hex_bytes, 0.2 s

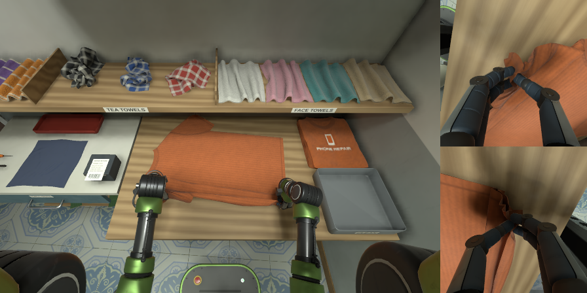R 261 848 310, -1 100 -4, 22 -4 -97, 0, tips 0 -8 144, 12 3 146, -12 4 146. L -241 811 329, 0 100 0, -39 0 92, 0, tips 0 7 145, 12 -6 147, -12 -5 147. Base. Head 0 54. Camera 901, 0 81 58, 100 0 0

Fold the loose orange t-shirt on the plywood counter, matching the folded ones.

7E885384582D7FF7FEFFF800800800800800800800800800852787886800800800FFF800800800800800800800800800800800800800800
